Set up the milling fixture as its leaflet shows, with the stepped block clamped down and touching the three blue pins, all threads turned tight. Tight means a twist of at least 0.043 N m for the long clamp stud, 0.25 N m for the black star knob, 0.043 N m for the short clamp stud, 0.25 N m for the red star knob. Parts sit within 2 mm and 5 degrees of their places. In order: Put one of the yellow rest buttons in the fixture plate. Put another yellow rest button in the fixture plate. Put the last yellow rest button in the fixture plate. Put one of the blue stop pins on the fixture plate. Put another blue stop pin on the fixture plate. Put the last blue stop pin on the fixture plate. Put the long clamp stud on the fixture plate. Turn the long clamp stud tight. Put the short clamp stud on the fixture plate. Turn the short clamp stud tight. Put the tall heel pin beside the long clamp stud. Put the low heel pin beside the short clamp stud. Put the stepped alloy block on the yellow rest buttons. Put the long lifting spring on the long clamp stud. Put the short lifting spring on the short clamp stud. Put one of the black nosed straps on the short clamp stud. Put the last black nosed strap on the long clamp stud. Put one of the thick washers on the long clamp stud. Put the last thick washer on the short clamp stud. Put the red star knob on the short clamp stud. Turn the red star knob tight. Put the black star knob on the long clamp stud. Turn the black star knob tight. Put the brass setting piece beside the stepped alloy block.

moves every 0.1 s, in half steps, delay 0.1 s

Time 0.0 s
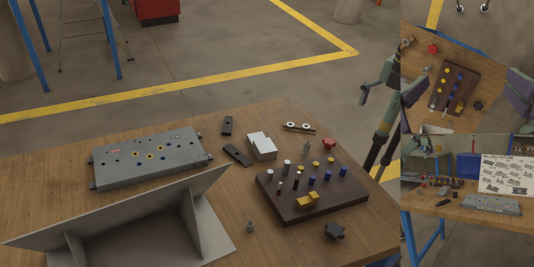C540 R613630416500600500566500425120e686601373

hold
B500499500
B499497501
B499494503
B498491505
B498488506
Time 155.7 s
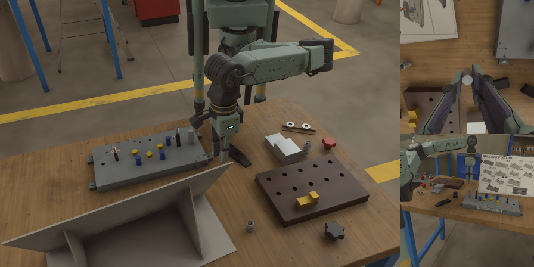C540 R507654410500600500469500595016e577612464

R387486517
R387486517
R385486518
R385488518
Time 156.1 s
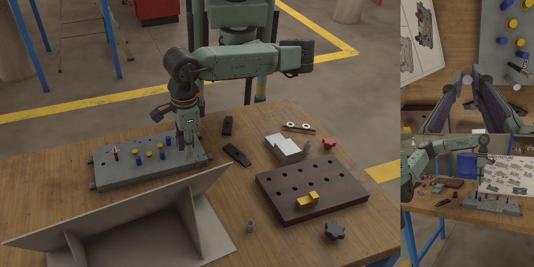C540 R483651414500600500469500595016e560609457

R385488518
R387488517
R385486516
R385486516
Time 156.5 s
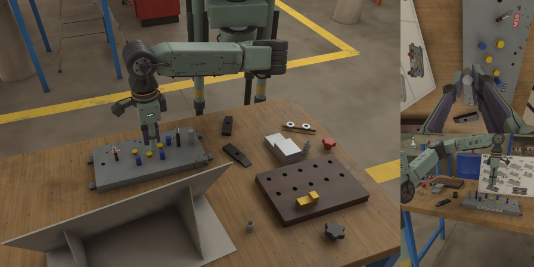C540 R460649417500600500469500595016e540607453

R387488517
R389496517
R393510515
R412542513
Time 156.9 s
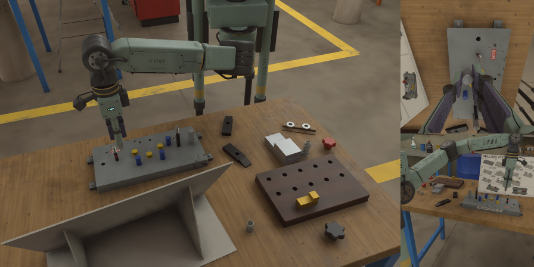C540 R436647421500600501469500595016e517607453

R434570510
R467570504
R487550501
R499526498
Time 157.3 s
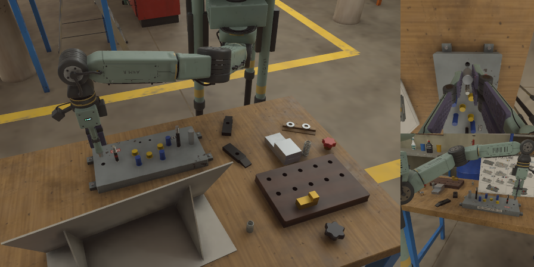C540 R422658423500600500469500595016e505613453

hold
hold
hold
R503510501
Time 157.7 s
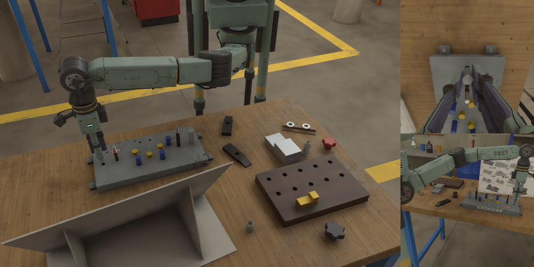C540 R422661423500600500469500595016e506614453

R503518501
R502522499
R500520500
R500522500
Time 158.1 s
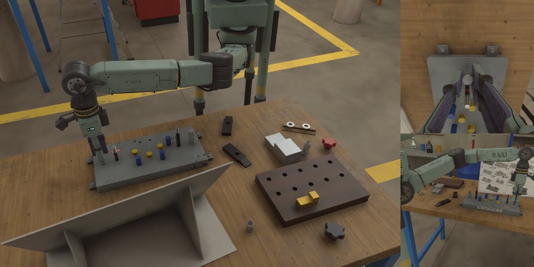C540 R422664423500600500469500595016e507615452

R500522500
R500516500
hold
hold
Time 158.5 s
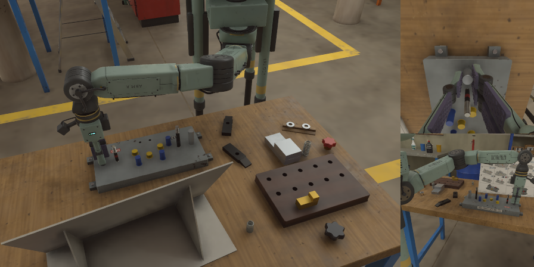C540 R422668423500600500469500595016e507617451

R500502500500500500514
hold
hold
hold
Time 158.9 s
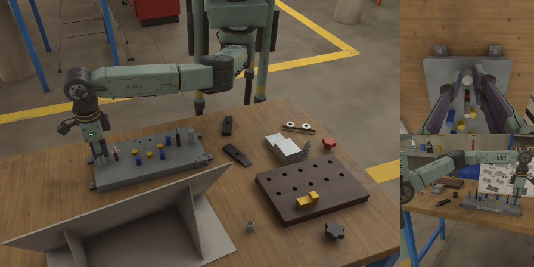C540 R422668423500600500469500595026e507617451

hold
hold
R500488500
R500466500
R512442501500504500500
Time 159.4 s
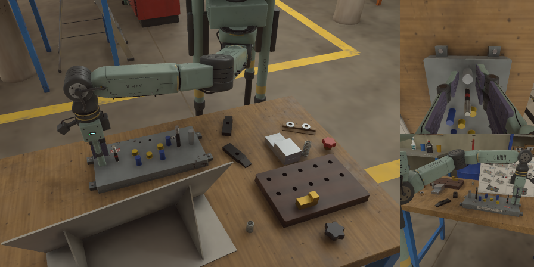C540 R422667423500600500469500595030e507617451

R528422505500510500500
R560428506500518500500
R588454511500528500500
R609480513502534499540
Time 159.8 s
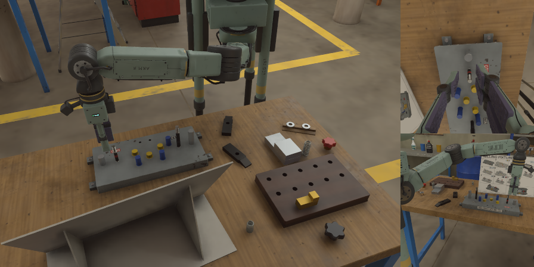C540 R430653424500600499477500597030e512610453

R616488514502536499540
R617488516502536499540
R617488516501538497540
R618490515501538497533
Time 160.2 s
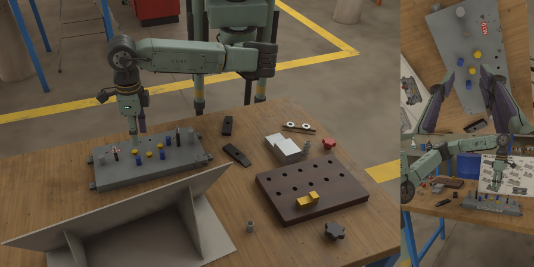C540 R454650427499600499503501600050e536608452

R614492515502536499500
R618496515502536499500
R616500514502536499500
R614510515502538499500
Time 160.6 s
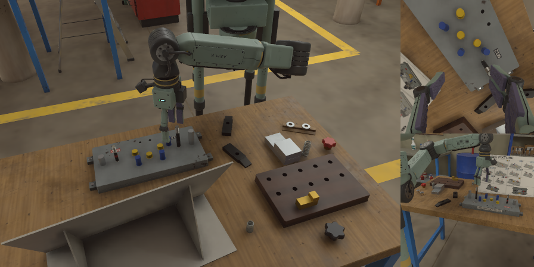C540 R477648431499600499528501596078e559610456

R614518515501538497500e597524542
R616526514501536497500e599516555
R616528514504536498500e595518561
R614528515504536498500e591510571
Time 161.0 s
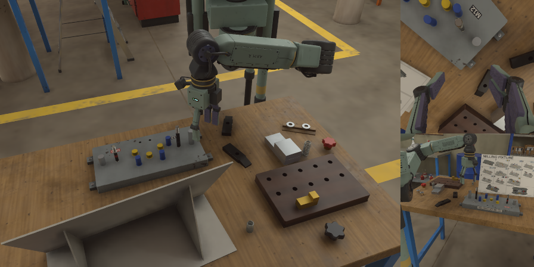C540 R501652434500600499552501585078e579614465

R611526514502536499500e584510576
R614526515500536500500e578502586
R611526514502534499500e571510585
R614526515501534497500e562504591
